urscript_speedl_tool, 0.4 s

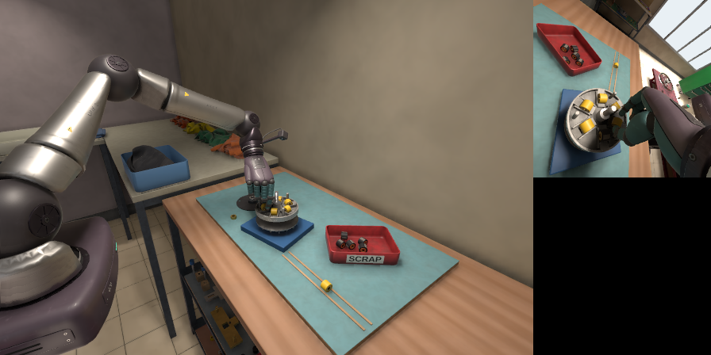R -16 386 691, 0 100 0, 28 0 -96, 12, tips 15 28 124, 15 66 126, 7 44 70, -10 40 62, -22 40 56. Base. Camera 502, -1 41 91, 100 3 0

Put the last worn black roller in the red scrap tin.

speedl(in_tool([0.009, -0.014, -0.024, 0.00, 0.00, 0.54]), a=5)
rq_move(225)
set_thumb([0.000, 0.000, 0.000])
set_index([0.000, 0.000, 0.000])
set_middle([-0.002, -0.001, 0.003])
set_ring([0.000, 0.000, 0.006])
set_little([0.001, -0.001, 0.005])
set_base([0.000, 0.000, 0.000])
